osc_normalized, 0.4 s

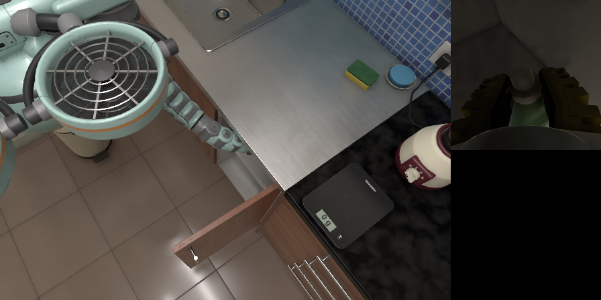R 561 -431 197, 80 -44 -41, -48 -88 0, 27. Camera 91 -697 1282, 25 31 -92, 82 -57 4

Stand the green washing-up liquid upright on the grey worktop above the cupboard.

[-0.021, 0.001, 0.036, 0.000, 0.000, 0.000, 0.91]
